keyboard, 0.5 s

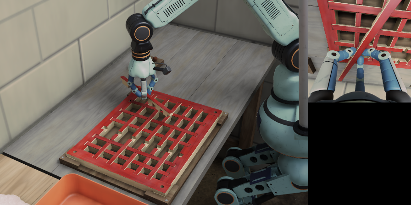R -37 796 1177, 4 100 3, -80 5 -60, 15, tips 0 -18 147, 11 9 145, -11 9 145. Base. Camera 889, 0 58 82, 100 0 0

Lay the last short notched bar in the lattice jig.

> a5 s121 i1 q16 l1 x15
